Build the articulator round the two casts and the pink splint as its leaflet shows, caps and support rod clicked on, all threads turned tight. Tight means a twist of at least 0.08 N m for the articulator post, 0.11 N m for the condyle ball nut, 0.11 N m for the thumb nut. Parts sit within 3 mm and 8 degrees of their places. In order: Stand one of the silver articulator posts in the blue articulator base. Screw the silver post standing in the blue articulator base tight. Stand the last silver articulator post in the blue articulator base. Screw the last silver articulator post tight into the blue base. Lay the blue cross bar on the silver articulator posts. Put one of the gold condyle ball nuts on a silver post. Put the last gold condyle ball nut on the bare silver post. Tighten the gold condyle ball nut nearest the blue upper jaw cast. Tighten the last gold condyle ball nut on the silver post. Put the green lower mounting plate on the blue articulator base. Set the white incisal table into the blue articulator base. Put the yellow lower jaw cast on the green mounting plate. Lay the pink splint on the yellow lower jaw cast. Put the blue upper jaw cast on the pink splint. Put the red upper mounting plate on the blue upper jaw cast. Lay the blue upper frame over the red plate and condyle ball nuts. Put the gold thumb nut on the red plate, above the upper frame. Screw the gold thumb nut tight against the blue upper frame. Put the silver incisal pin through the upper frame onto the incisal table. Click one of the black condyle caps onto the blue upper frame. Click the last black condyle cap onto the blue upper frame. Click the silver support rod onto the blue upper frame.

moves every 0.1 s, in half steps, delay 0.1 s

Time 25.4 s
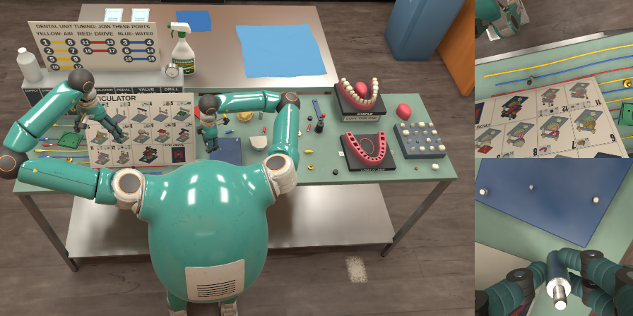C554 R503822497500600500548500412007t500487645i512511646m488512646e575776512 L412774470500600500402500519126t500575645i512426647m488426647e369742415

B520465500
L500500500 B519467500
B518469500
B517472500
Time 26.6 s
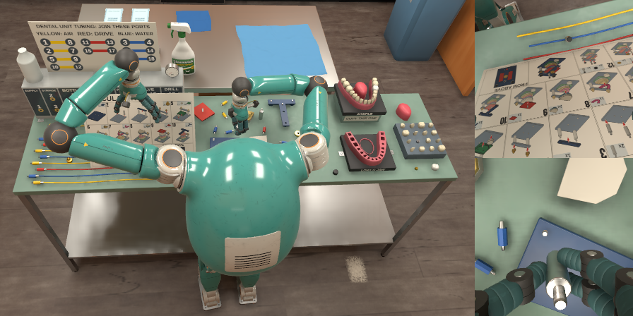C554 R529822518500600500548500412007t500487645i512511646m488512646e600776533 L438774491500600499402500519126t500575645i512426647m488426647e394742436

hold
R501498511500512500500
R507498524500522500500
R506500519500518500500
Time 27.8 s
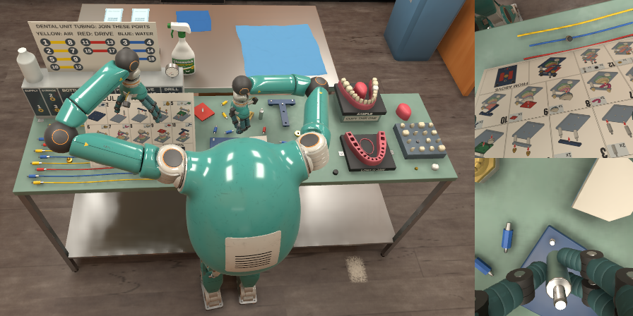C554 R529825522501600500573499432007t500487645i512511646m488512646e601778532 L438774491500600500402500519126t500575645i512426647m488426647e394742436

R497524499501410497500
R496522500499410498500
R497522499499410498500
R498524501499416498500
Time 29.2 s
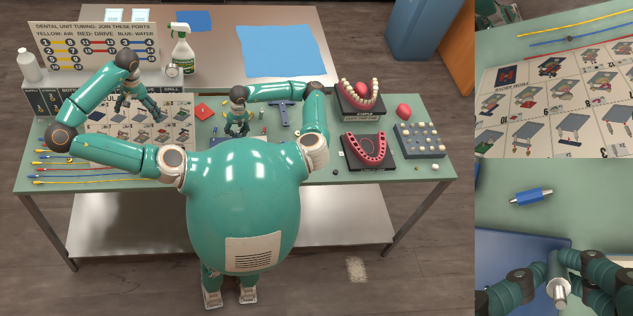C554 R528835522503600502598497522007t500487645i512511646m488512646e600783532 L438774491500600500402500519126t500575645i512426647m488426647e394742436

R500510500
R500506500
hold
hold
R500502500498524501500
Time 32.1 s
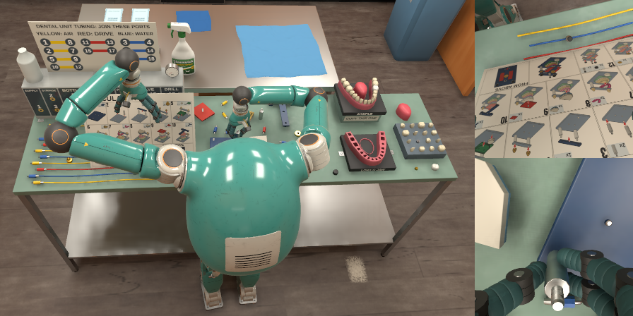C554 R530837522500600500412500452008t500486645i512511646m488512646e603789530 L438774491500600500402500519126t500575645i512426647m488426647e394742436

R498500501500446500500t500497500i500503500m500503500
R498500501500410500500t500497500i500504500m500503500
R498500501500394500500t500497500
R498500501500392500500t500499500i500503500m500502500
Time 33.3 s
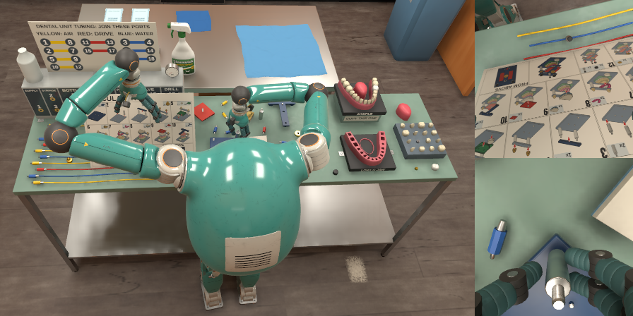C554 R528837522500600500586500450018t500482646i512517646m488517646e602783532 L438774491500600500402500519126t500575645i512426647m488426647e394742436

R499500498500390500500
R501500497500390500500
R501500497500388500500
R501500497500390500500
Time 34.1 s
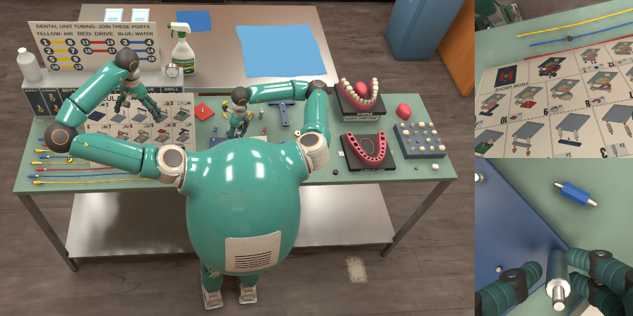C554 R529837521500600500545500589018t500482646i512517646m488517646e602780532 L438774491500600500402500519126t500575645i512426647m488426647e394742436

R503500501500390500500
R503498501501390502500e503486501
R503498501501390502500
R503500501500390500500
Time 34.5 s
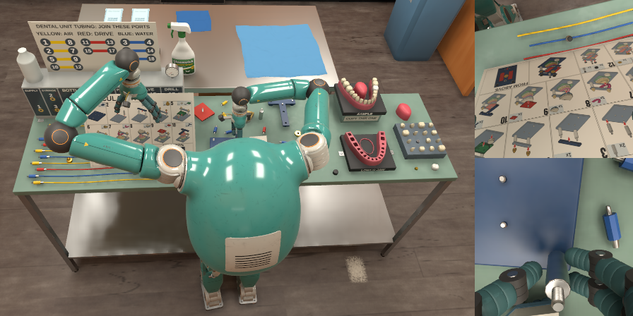C554 R529836521500600500466500594018t500482646i512517646m488517646e603778532 L438774491500600500402500519126t500575645i512426647m488426647e394742436

R503500501500390500500
R501500502500390500500
R501500502500388500500
R499500503500396500500
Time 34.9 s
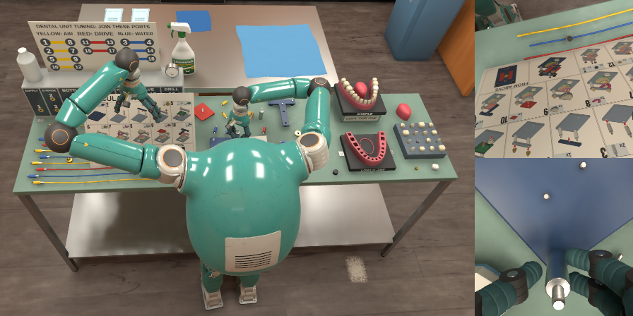C554 R529837521500600500408500539018t500482646i512517646m488517646e603777532 L438774491500600500402500519126t500575645i512426647m488426647e394742436

R501500502500436500500
R500500500500476500500
hold
hold
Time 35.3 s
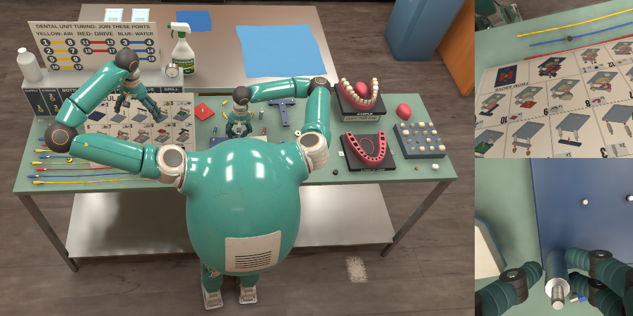C554 R529836522500600500400500500018t500482646i512517646m488517646e603776532 L438774491500600500402500519126t500575645i512426647m488426647e394742436

R500500500500502500500t500504500i500497500m500496500
R501502502t500505500i500496500m500495500
R501502502500504500500t500505500
Ri500496500m500496500
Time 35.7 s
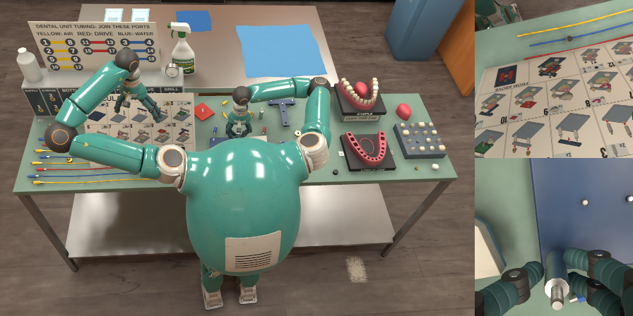C554 R530837522500600500400500502011t500485646i512514646m488514647e603777532 L438774491500600500402500519126t500575645i512426647m488426647e394742436

R500500500500510500500t500505498i500497499m500496499
R502500499500522500500t500511495i500493497m500492496
R501500497500556500500t500515493i500490496m500489495
R499500498500590500500t500513494m500490496
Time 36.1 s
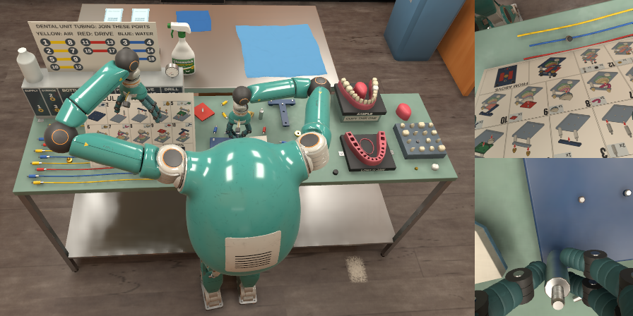C554 R530837522500600500403500523007t500488645i512513646m488512646e603777532 L438774491500600500402500519126t500575645i512426647m488426647e394742436

R498498497500606500500t500514494i500489496m500489496e498500501
R498498497500610500500
R497498499500610500500
R497498499500610500500
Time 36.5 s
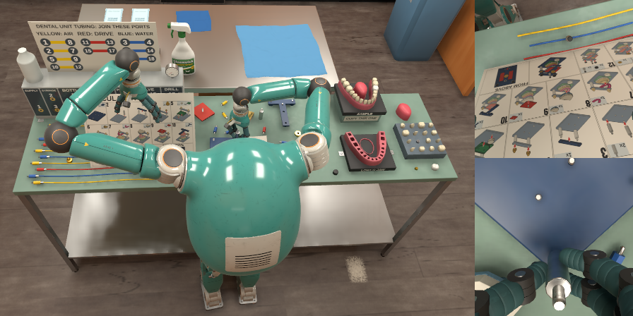C554 R529837521500600500449500586007t500488645i512512646m488511646e603778532 L438774491500600500402500519126t500575645i512426647m488426647e394742436

R497500499500610500500
R497500499500610500500t500513494i500490496m500491496
R497498499500612500500
R497500502500610500500t500512494
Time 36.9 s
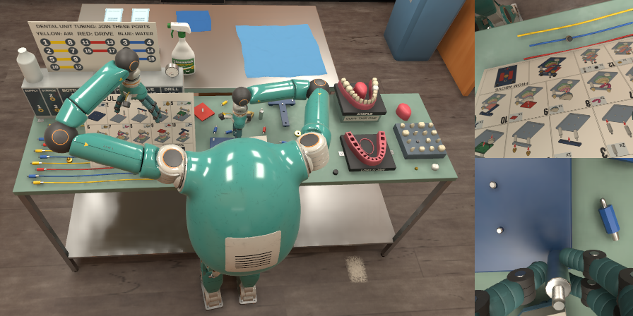C554 R529837521500600500518500598007t500488645i512512646m488511646e603780532 L438774491500600500402500519126t500575645i512426647m488426647e394742436

R497500502500610500500m500492497e497500499
R498498501500612500500i500491497
R499498503500612500500t500513494i500490496
R499500503500610500500
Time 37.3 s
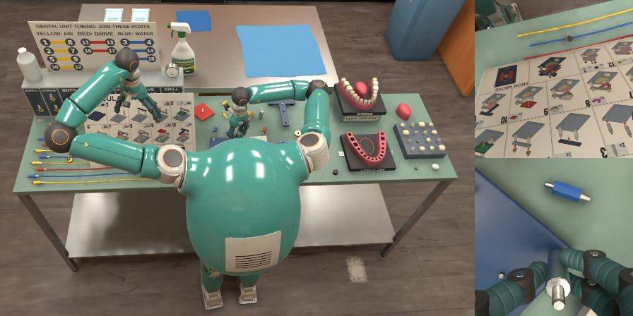C554 R528837521500600500589500545007t500488645i512512646m488511646e602781532 L437774491500600500402500519126t500575645i512426647m488426647e394742436

R499500503500610500500
R499500503500610500500
R501500502500610500500
R502500503498610501500
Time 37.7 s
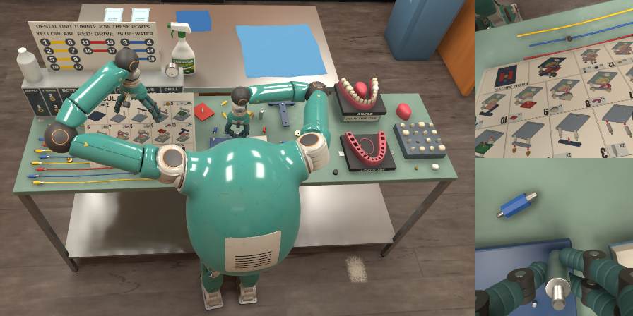C554 R528837522500600501597500476007t500488645i512512646m488511646e602783532 L438774491500600500402500519126t500575645i512426647m488426647e394742436

R501500502498610501500
R503498501499612498500e500502500
R503500501499610498500
R503500501500610500500
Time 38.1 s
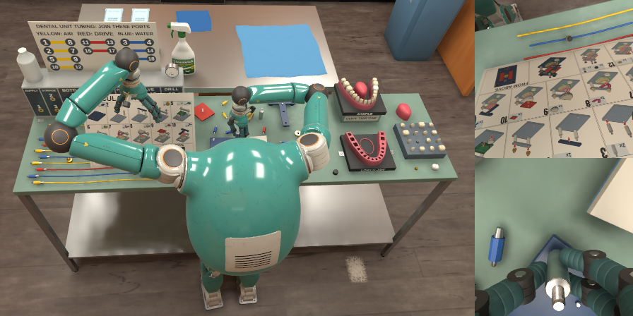C554 R529837522500600500548500412007t500488645i512512646m488511646e602785531 L438774491500600500402500519126t500575645i512426647m488426647e394742436

R504498500500610500500
R503500498500610500500
R502500499499610498500
R502498499500610500500
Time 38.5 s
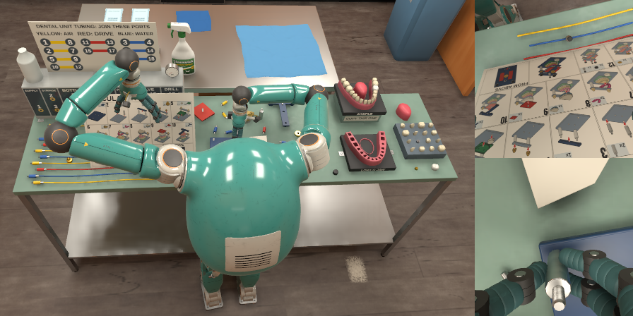C554 R529837522500600500460500408007t500488645i512512646m488511646e603787531 L438774491500600500402500519126t500575645i512426647m488426647e394742436

R502500496500612500500
R501500497500604500500
R501498497500564500500
R499498498500524500500e499496503
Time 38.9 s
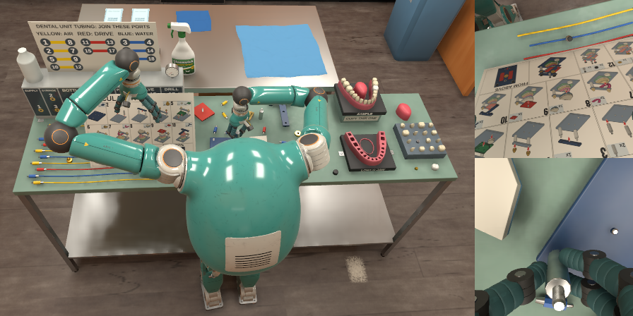C554 R530837522500600500411500454007t500488645i512512646m488511646e603790530 L438774491500600500402500519126t500575645i512426647m488426647e394742436

hold
hold
R499500498t500510496i500492497m500493497
R499500498500496500500t500503499i500497499m500498499
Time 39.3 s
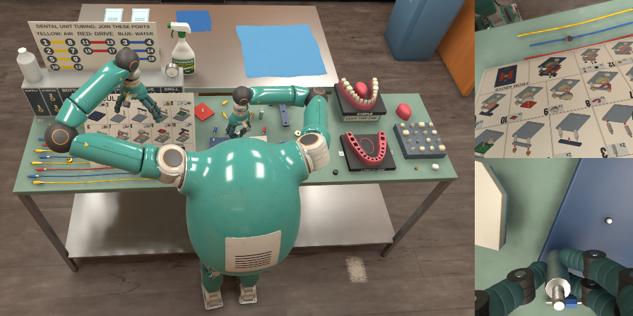C554 R530837522500600500410500456007t500488645i512512646m488511646e603789530 L438774491500600500402500519126t500575645i512426647m488426647e394742436

R499498498500492500500t500499500i500501500m500501500
R499498498500480500500t500498500i500502500m500502500
R497500499500444500500t500497500i500504500m500504500
R498500501500410500500
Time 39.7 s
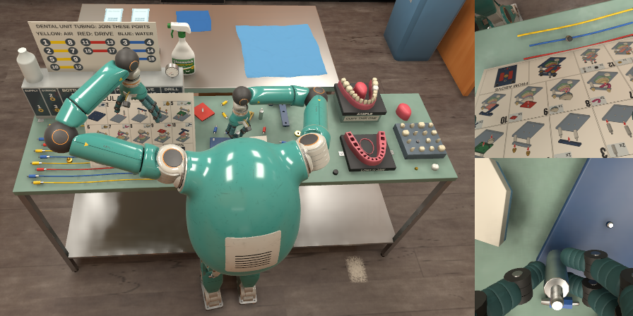C554 R529837522500600500428500431014t500484646i512515646m488514646e603789531 L438774491500600500402500519126t500575645i512426647m488426647e394742436

R498500501500394500500t500499499i500502500
R498500501500390500500
R498500501500388500500
R498500501500388500500
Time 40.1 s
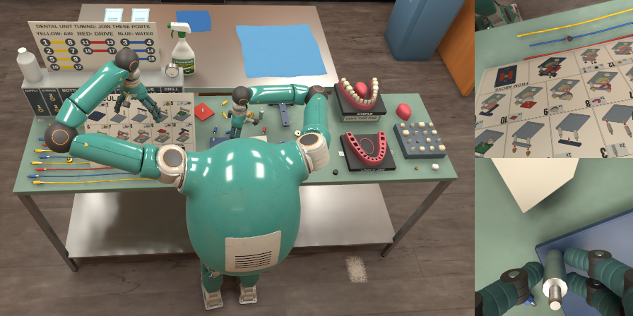C554 R529837522500600500490500400015t500483645i512516646m488515646e602786531 L438774491500600500402500519126t500575645i512426647m488426647e394742436

R498500501500390500500m500501500
R498500501500390500500t500499500m500502500
R497500499501390502500i500501500
R499500498501390502500t500498501
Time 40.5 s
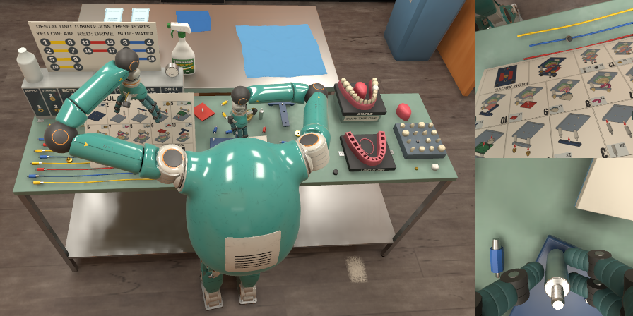C554 R528837522500600500566500424017t500483645i512516646m488517646e602784532 L438774491500600500402500519126t500575645i512426647m488426647e394742436

R499500498500388500500
R499500498500388500500
R499500498500390500500
R501500497500390500500
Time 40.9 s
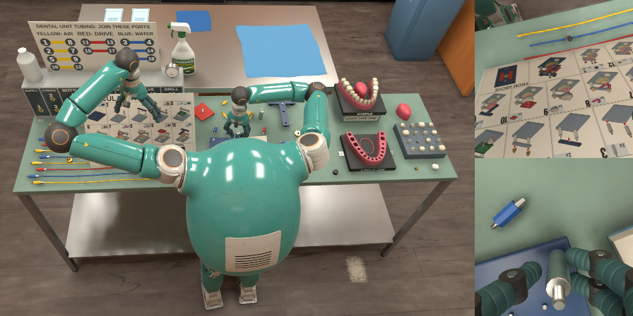C554 R528837522500600500600500507019t500481646i512517646m488517646e602783532 L438774491500600500402500519126t500575645i512426647m488426647e394742436

R501498497500388500500
R501500497501390502500
R501500497501390502500
R502500499500388500500
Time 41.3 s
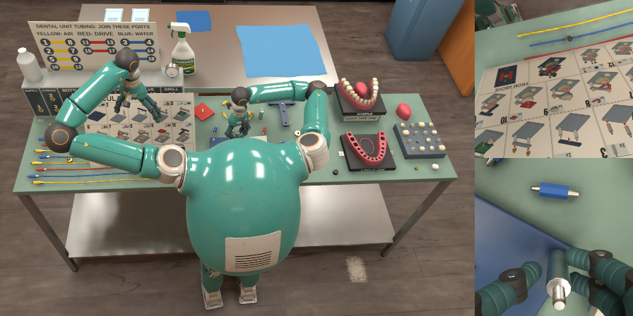C554 R528837521500600500571500571019t500481646i512517646m488517646e602781532 L438774491500600500402500519126t500575645i512426647m488426647e394742436

R502500499500388500500e501484502
R502500499500390500500
R503500501500390500500
R503500501500390500500
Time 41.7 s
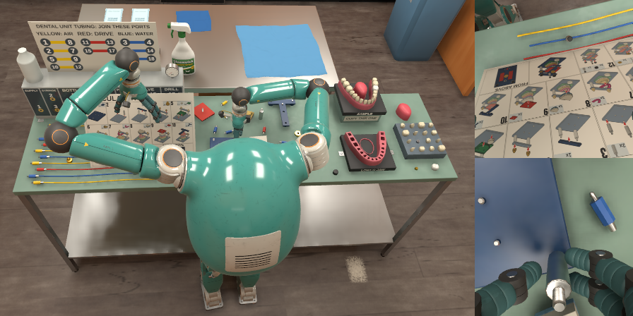C554 R529837521500600500486500599019t500481646i512517646m488517646e602778532 L438774491500600500402500519126t500575645i512426647m488426647e394742436

R503500501500390500500
R503500501500390500500
R501500502500388500500
R501500502500390500500
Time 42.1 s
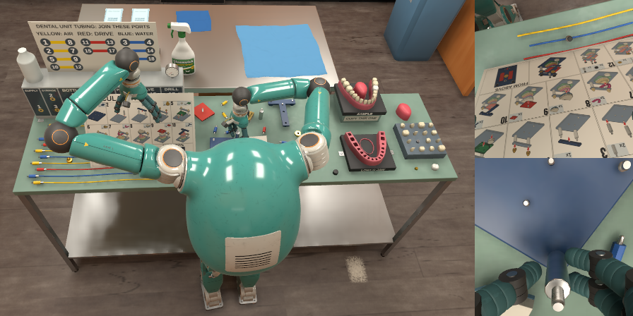C554 R529837521500600500418500557019t500481646i512517646m488517646e603777532 L438774491500600500402500519126t500575645i512426647m488426647e394742436

R501500502500390500500
R501500502500398500500
R501500502500434500500
R501500502500474500500
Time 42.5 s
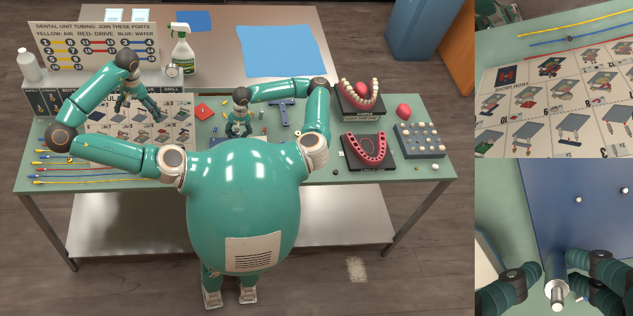C554 R530837522500600500400500503019t500481646i512517646m488517646e603777532 L438774491500600500402500519126t500575645i512426647m488426647e394742436

R500500500
hold
Rt500504500i500497500m500497500
R500498500500502500500t500505500i500496500m500496500
Rt500505500
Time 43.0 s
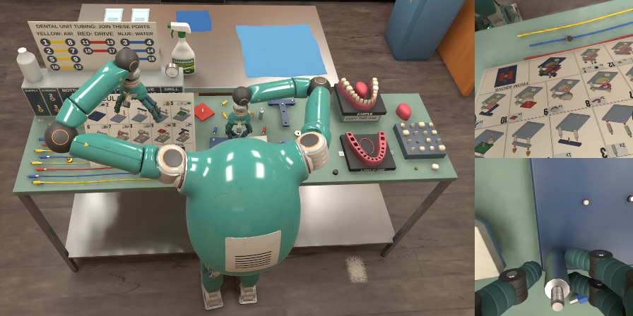C554 R530837522500600500400500501014t500484646i512515646m488515646e603776532 L438774491500600500402500519126t500575645i512426647m488426647e394742436

R500498500500502500500t500504500i500496500m500496500
R500500500500504500500t500504498i500499499m500498499
R500500500500510500500t500508496i500496498m500495498
R500500500500522500500t500511495i500493497m500492497
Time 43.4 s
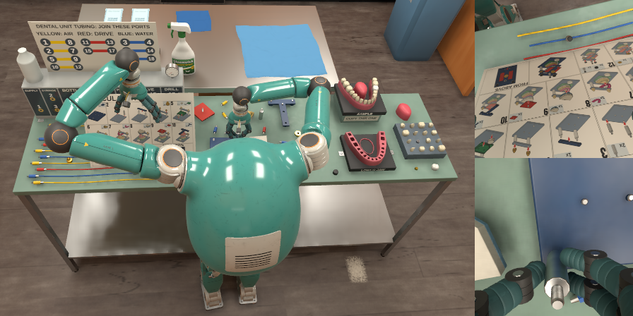C554 R530837522500600500400500503010t500486646i512513646m488514646e603777532 L438774491500600500402500519126t500575645i512426647m488426647e394742436

R499500498500556500500
R498500497500590500500t500511496i500493498
R498500497500606500500i500492497m500493497e499500498
R498498497500610500500t500512495i500491497m500492497
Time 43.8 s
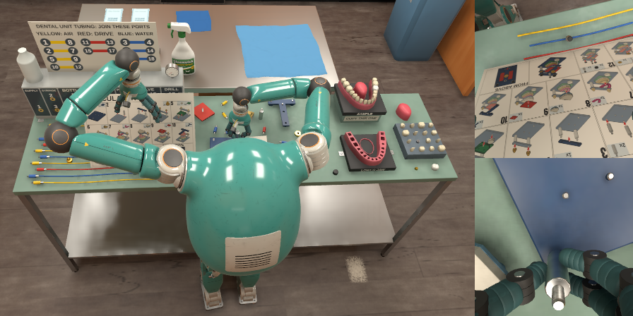C554 R530837521500600500413500550008t500488645i512512645m488512646e603777532 L438774491500600500402500519126t500575645i512426647m488426647e394742436

R496500498500612500500t500514493i500490496m500490496
R497500499500610500500
R497498499500610500500i500489496
R497500499500612500500m500489496
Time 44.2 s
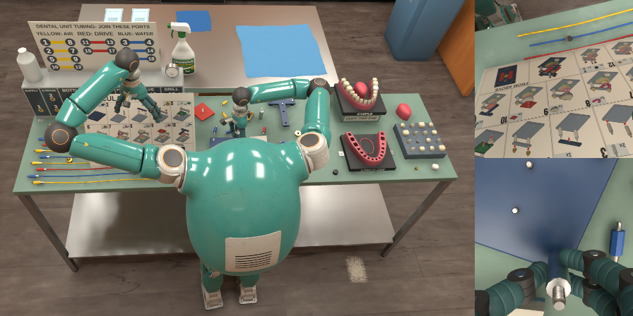C554 R529837521500600500477500597007t500488645i512512645m488512646e603779532 L438774491500600500402500519126t500575645i512426647m488426647e394742436

R498500501500610500500
R498498501500610500500
R498500501500610500500e498502501
R498500501500612500500
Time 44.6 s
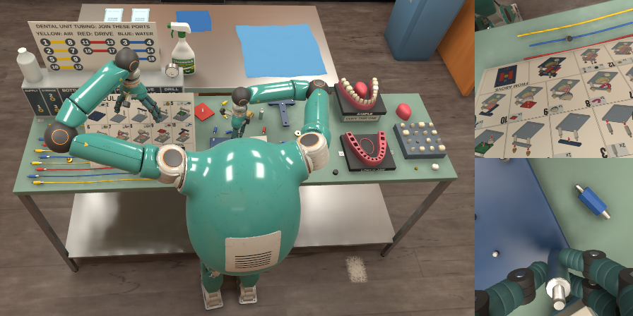C554 R529837521500600500563500577007t500488645i512512646m488512646e602780532 L438774491500600500402500519126t500575645i512426647m488426647e394742436

R498498501500612500500
R499500503500610500500
R501500502500610500500
R501500502500610500500
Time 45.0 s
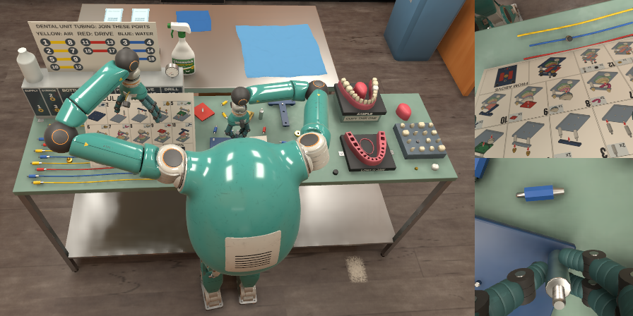C554 R528837522500600500599500516007t500488645i512512646m488511646e602782532 L438774491500600500402500519126t500575645i512426647m488426647e394742436

R501500502500610500500
R501500502500612500500
R501500502500612500500e502504499
R502500499498610501500
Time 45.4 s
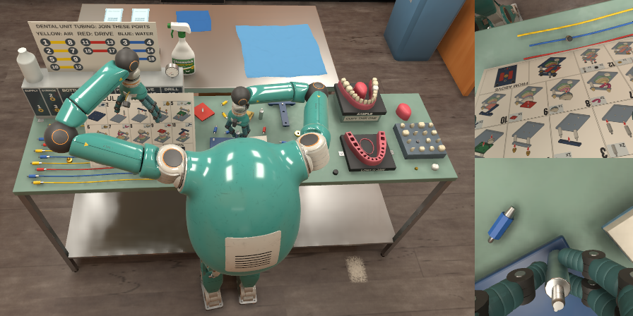C554 R528837522500600501579500439007t500488645i512512646m488511646e602784531 L438774491500600500402500519126t500575645i512426647m488426647e394742436

R502500499498610501500
R502500499500612500500
R502500499499612498500
R502500499500610500500
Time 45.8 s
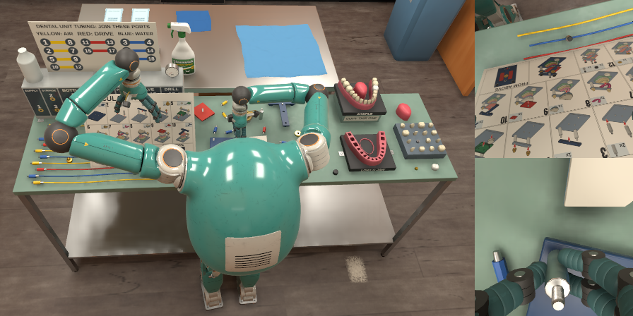C554 R529837522500600500510500400007t500487645i512511646m488511646e603786531 L438774491500600500402500519126t500575645i512426647m488426647e394742436

R502500499500610500500
R501500497500610500500
R501500497500610500500e500506500
R501500497500604500500
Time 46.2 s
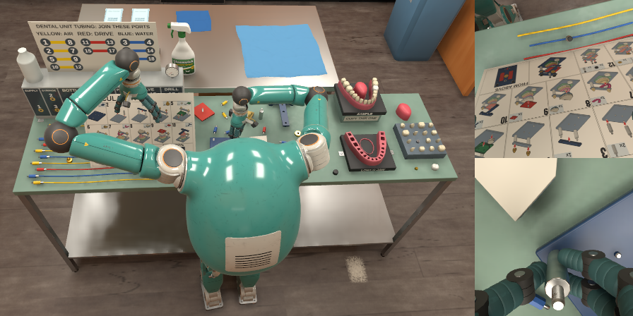C554 R529837522500600500427500432007t500487645i512511645m488511646e603788531 L438774491500600500402500519126t500575645i512426647m488426647e394742436

R501500497500564500500
R499498498500524500500
hold
hold
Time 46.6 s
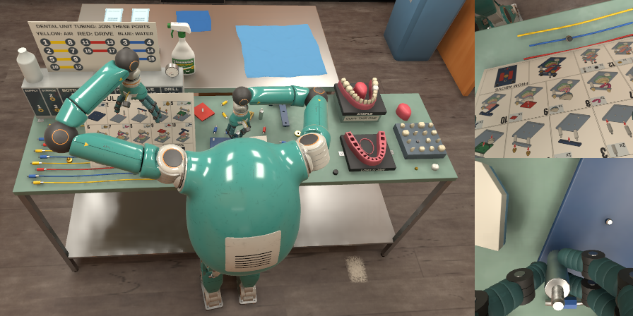C554 R530837522500600500410500456007t500487645i512511645m488511646e603789531 L438774491500600500402500519126t500575645i512426647m488426647e394742436

R499500498t500511495i500493497m500493497
R497500499500496500500t500504499i500497499m500498499
R497500499500490500500t500499500i500501500m500501500
R498500501500480500500t500498500i500502500m500502500
R498502501500446500500t500497499i500504500m500504500
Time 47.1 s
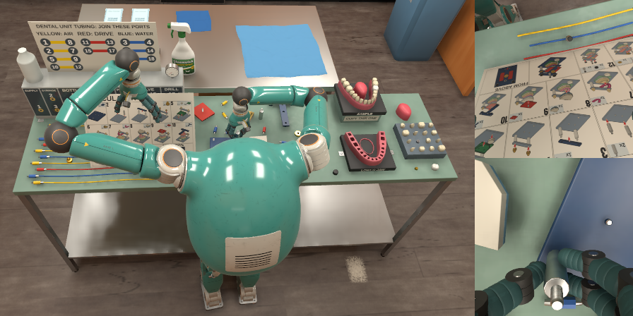C554 R529837522500600500414500449010t500485645i512512646m488512646e602789531 L438774491500600500402500519126t500575645i512426647m488426647e394742436

R498500501500410500500i500503500
R498500501500392500500
R499500503500390500500
R499500503500390500500
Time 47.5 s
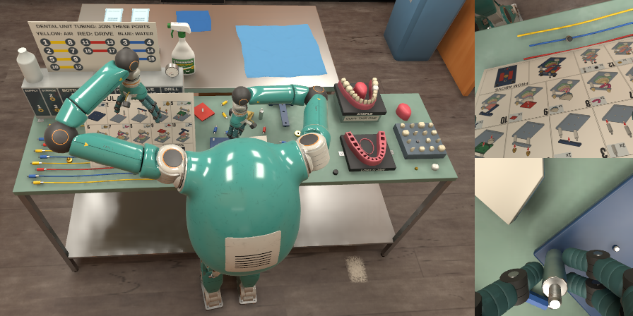C554 R529837522500600500460500408015t500483644i512515646m488515646e602787531 L438774491500600500402500519126t500575645i512426647m488426647e394742436

R498500501500390500500m500501500
R497500499500390500500t500499501i500501501
R497500499500388500500m500502501
R499500498500390500500
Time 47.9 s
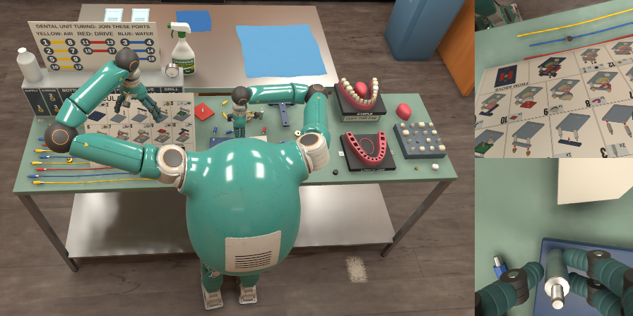C554 R528837522500600500549500413017t500482645i512516646m488516646e602785531 L438774491500600500402500519126t500575645i512426647m488426647e394742436

R499500498500388500500i500501500
R499500498501390502500
R499500498501388502500
R501500497500390500500t500499500
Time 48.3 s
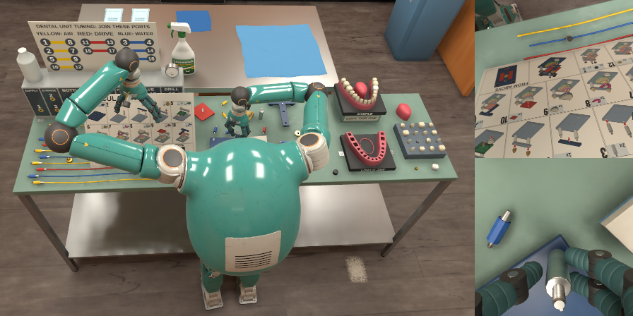C554 R528837522500600500594500467018t500482645i512517646m488517647e602783532 L438774491500600500402500519126t500575645i512426647m488426647e394742436

R501500497500388500500
R499500498500390500500
R499500498500390500500
R501500497500390500500
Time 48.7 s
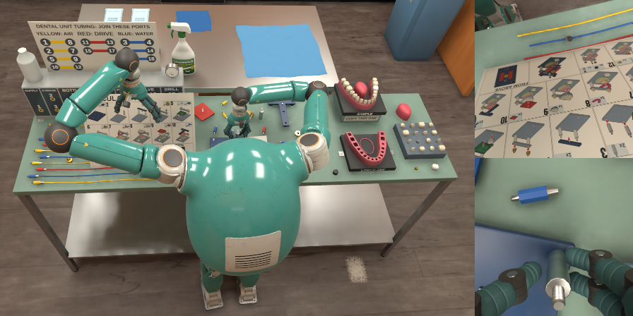C554 R528837521500600500588500547019t500481645i512517646m488517647e602781532 L438774491500600500402500519126t500575645i512426647m488426647e394742436

R503500498500390500500
R503500498500388500500
R503500501500390500500e503486501
R503500501500390500500
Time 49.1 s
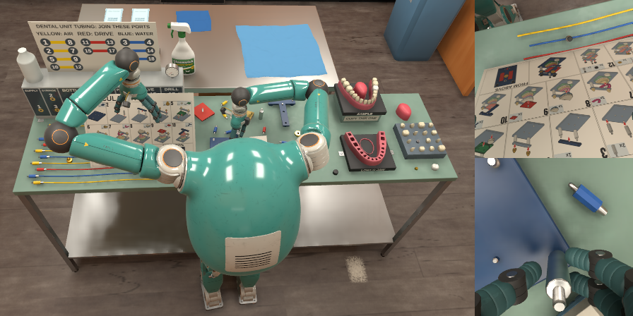C554 R529837521500600500526500597019t500481645i512517646m488517647e602779532 L438774491500600500402500519126t500575645i512426647m488426647e394742436

R503500501500390500500
R503500501500388500500
R501500502500388500500
R501500502500390500500
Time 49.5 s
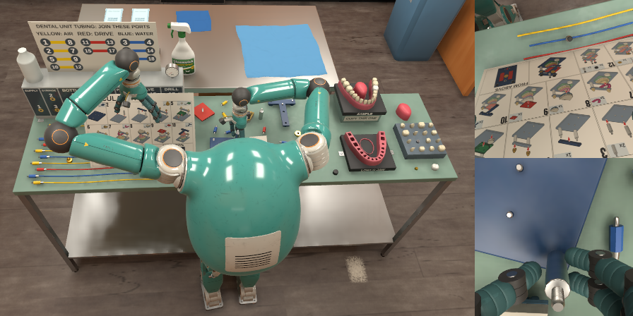C554 R529837521500600500439500579019t500481645i512517646m488517647e603778532 L438774491500600500402500519126t500575645i512426647m488426647e394742436

R501500502500390500500
R501500502500390500500
R501500502500396500500
R501500502500434500500
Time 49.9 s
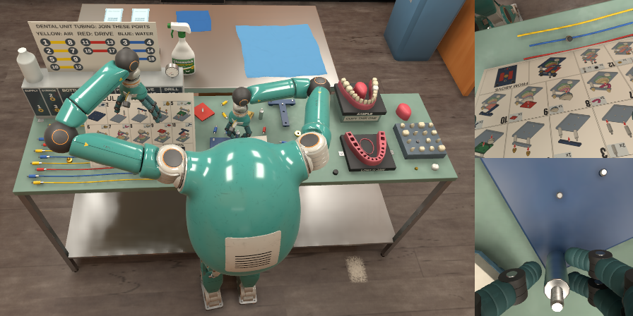C554 R529837522500600500401500511019t500481645i512517646m488517647e603776532 L438774491500600500402500519126t500575645i512426647m488426647e394742436

hold
R500500500500496500500
hold
hold
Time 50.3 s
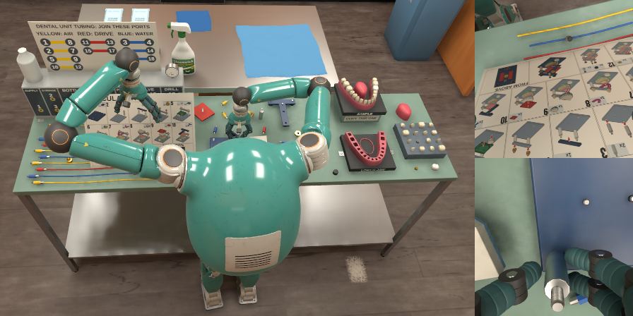C554 R530837522500600500400500500019t500481645i512517646m488517647e603776532 L438774491500600500402500519126t500575645i512426647m488426647e394742436

R500498500500502500500t500504500i500496500m500496500
Rt500505500i500495500m500495500
R500498500500502500500m500495500
R500500500500504500500t500505500i500495500m500495500
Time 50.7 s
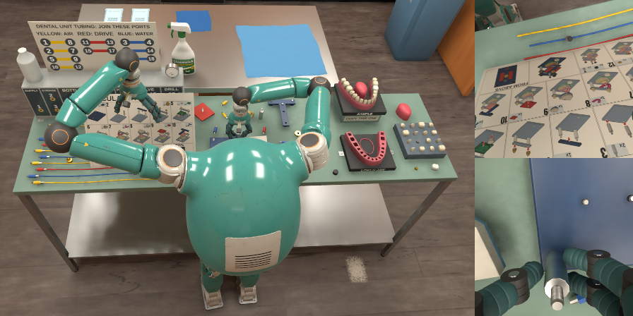C554 R529837522500600500400500501012t500485645i512514647m488514647e603776532 L438774491500600500402500519126t500575645i512426647m488426647e394742436

R500500500500510500500t500505498i500496498m500495498
R502500499500518500500t500515493i500489495m500488495
R502500499500534500500t500523487i500483491m500482491
R499500498500552500500t500521489i500484493m500484493
